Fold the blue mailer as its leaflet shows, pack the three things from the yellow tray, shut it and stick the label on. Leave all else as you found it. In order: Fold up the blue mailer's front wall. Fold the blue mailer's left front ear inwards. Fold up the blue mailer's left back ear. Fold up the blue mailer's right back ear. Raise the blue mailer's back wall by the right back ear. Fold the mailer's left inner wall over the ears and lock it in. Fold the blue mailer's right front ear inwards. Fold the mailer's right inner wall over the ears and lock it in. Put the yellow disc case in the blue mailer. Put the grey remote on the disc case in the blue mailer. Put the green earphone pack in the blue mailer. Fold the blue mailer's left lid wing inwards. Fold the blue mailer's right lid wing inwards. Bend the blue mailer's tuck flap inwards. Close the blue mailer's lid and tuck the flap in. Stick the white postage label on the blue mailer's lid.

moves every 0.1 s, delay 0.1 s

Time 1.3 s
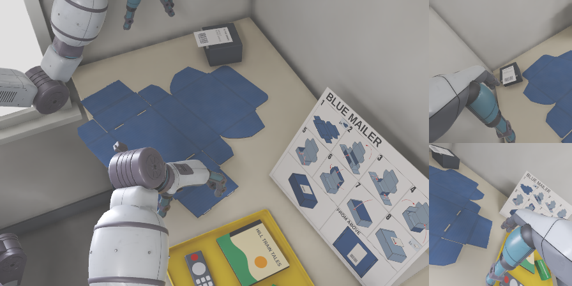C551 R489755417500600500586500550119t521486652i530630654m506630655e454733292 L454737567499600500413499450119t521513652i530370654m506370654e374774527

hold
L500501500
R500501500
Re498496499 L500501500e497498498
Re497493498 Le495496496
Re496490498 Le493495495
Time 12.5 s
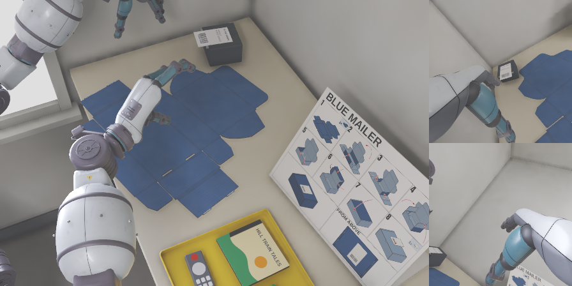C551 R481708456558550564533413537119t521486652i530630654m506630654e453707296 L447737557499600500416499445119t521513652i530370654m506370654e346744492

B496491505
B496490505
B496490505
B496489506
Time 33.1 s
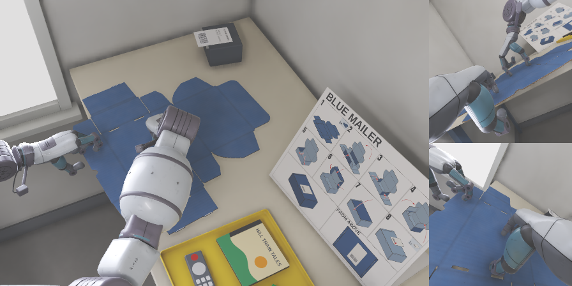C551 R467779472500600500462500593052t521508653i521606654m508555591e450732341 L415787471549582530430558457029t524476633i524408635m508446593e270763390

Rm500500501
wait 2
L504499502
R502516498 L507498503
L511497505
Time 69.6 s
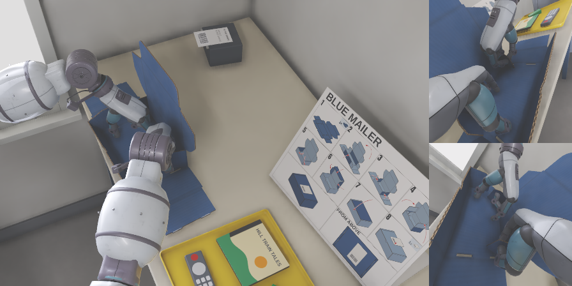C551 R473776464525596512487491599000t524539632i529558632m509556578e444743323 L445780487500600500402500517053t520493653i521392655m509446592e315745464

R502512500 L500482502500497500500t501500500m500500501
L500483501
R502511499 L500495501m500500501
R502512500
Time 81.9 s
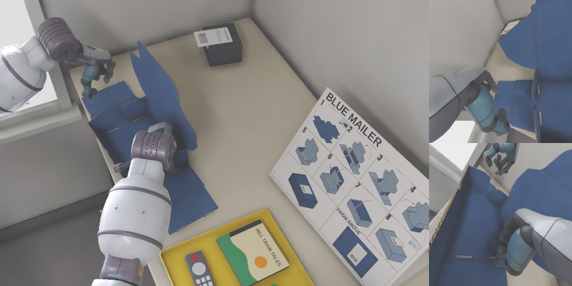C551 R474776464524596512486491599000t523540632i529558632m509557578e445743323 L417767523495599486466485407029t525477634i524408635m509446593e316751455

L486535535501488500500
L489533526501491500500
L495529514501495500500
L498524506
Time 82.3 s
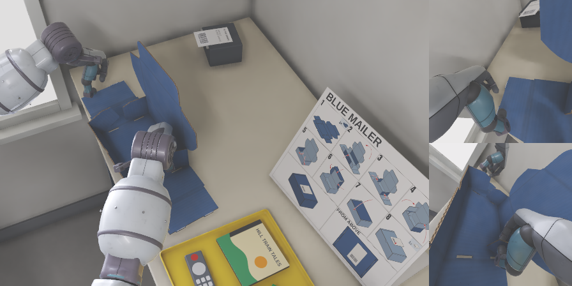C551 R474776464524596512486491599000t523540632i529558632m509557578e445743323 L412780533497599485479485404030t525477634i524408635m509446593e315752454

L501516501501499500500
L501509500
L502503501
hold
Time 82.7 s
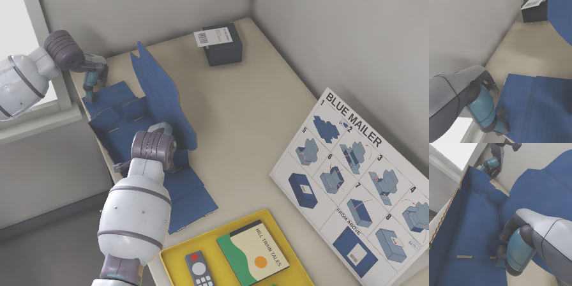C551 R474776464524596512486491599000t523540632i529558632m509557578e445743323 L412784534497599486479486403030t525477634i524408635m509446593e315752453

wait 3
L501502501
L501503500
hold
hold
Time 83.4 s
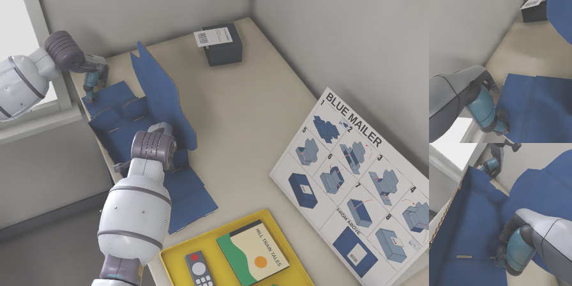C551 R474776464524596512486491599000t523540632i529558632m509557578e445743323 L412784533497599486479486403030t525477634i524408635m509446593e315752453

L500501501
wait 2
L501502501
L501503501
L501503500
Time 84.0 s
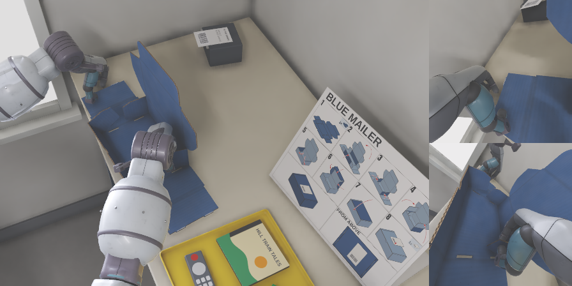C551 R474776464524596512486491599000t523540632i529558632m509557578e445743323 L412784533497599486479486403030t525477634i524408635m509446593e315753453

L502503499
L503503498
L503503498
L503503498
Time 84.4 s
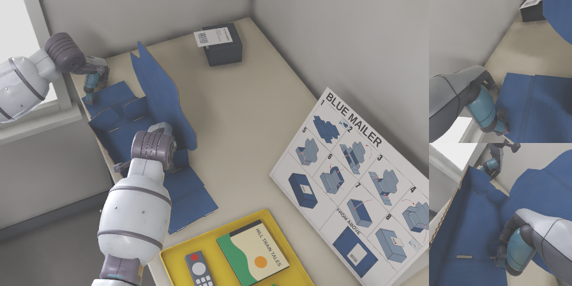C551 R474776464524596512486491599000t523540632i529558632m509557578e445743323 L412785532497599486479486403029t525477634i524408635m509446593e315753452

L503503497
L503503497
L503503497
L503503498
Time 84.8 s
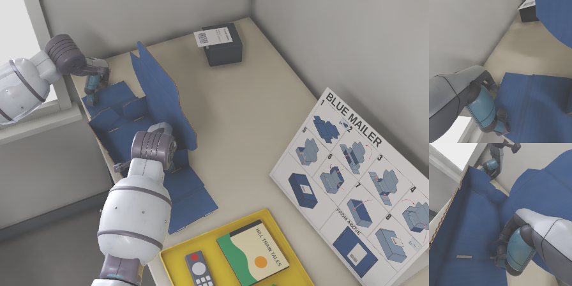C551 R474776464524596512486491599000t523540632i529558632m509557578e445743323 L413785531497599487479486403030t525477634i524407635m509446593e315753451

L503502498i500500501
L503502498i500500501
hold
L502503499
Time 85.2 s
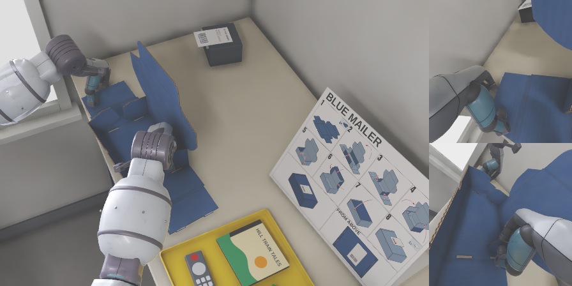C551 R474776464524596512486491599000t523540632i529558632m509557578e445743323 L413785531497599487480486403030t525477634i524406635m509446593e316753451

R501501501 L501501501500500500500
hold
Li500502500
hold
hold
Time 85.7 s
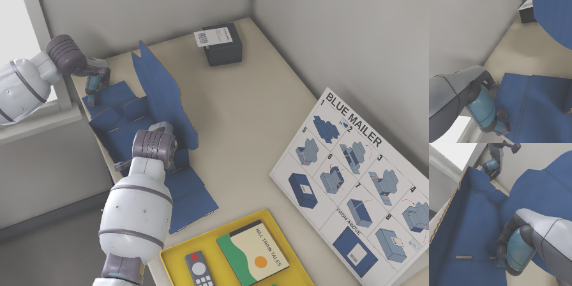C551 R474776465524596512486492599000t523540632i529558633m509556579e445743323 L414785531497599487480487403030t525477634i524407635m509446593e316754451

hold
hold
R499504500
R499507500
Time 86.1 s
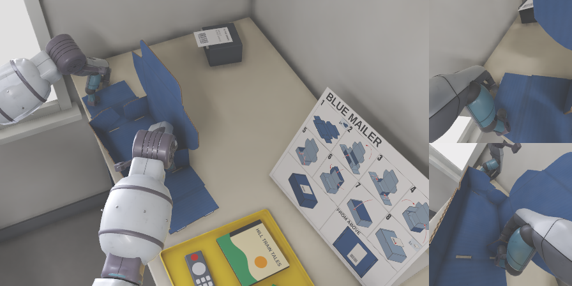C551 R474776465524596512486491599000t523540632i529558633m509556579e445742323 L414784531497599487480486403030t525477634i524407635m509446593e316753451

R499510500
R500511500
hold
Li500502499
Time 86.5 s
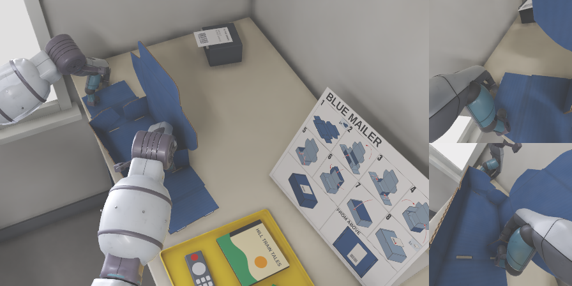C551 R474776465525596512486491599000t523540632i529558633m509556578e445742323 L413784531497599487480486403030t525477634i524407635m509446593e316753451

R500511500
hold
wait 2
R500512500
L502500500498501500500
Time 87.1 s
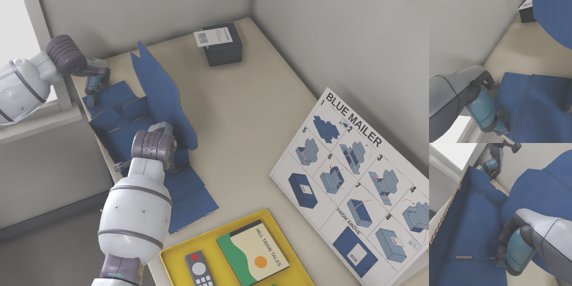C551 R474776465525596512486491599000t523540632i529558633m509556578e445742323 L413785531497599487480486403030t525477634i524407635m509446593e316753451

L502498500497501499500i500503500
L502494499494501497500
L502491499492500495500
L503488498490500493500i501504499
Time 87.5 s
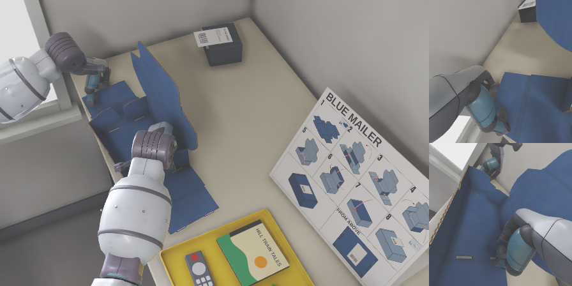C551 R474776465525596512486491599000t523540632i529558633m509556578e445742323 L413783530501598480479480404030t525477634i524406635m509446593e316753452

L504488497488501492500
L505488496488501492500
L506489495488501492500i501505499
L506492493491501494500
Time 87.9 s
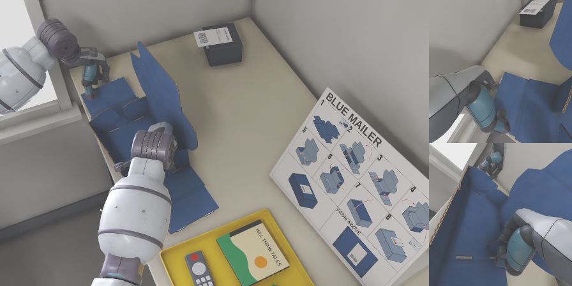C551 R474776465525596512486491599000t523540632i529558633m509556578e445743323 L415778528510594466476469408029t525477634i525408635m509446593e319753452

L506494494494500496500
L506499494496500498500i500501500
L506502494
R500513499 L505504495i500500501
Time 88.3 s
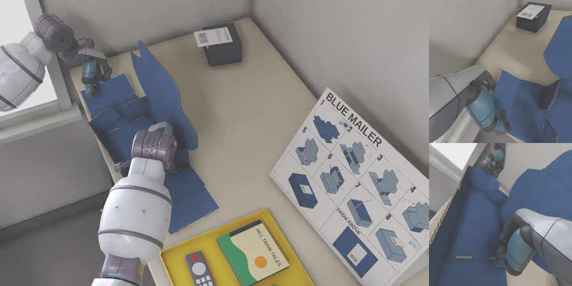C551 R474776465525596512486492599000t523540632i529558633m509557578e445742323 L417776525515590458474463411029t525477634i525409635m509446593e321753451

L505504496
L504505496m500500501
Li500499500
Lm500500502
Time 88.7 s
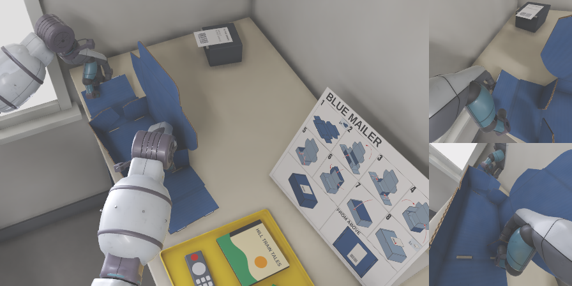C551 R474776465525596512486491599000t523540632i529558633m509557578e445742323 L417776525515590459475463411029t525477634i525409635m509445591e321753451

hold
Lm500501503
R500512500
L503504498
R500510500 L502503498
R501508501500500501500 L502502498i500499500
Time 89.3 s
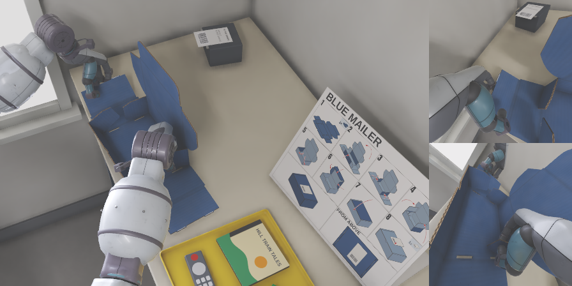C551 R474776465524596512486492599000t523540632i529558633m509557578e445742323 L417776525515590459474463411029t525477634i524408635m509446593e321753451

R502506501499500502500 L502500498
R503503502497500504500 L501498498m499501502
R505501503495500507500 L501495497
R506499504494500510500 L502492497i500501499
